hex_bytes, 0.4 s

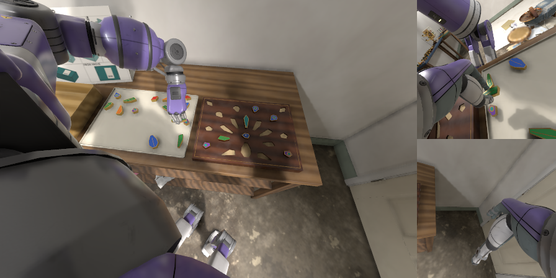R 478 176 -32, 0 100 0, 73 -1 68, 96, tips 15 -12 123, 21 106 124, 4 106 125, -13 107 122. L -119 447 330, 0 100 0, -6 0 100, 6, tips 15 -31 124, 16 -59 126, 6 -45 63, -10 -42 56. Base. Head 37 62. Camera 517, 0 88 47, 100 0 0

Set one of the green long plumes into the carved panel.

8008008008008008000008008008008008008008008008008008008003A77537CA7FD7FEC0CFFF800800800800800800800800800800800800800800800800800
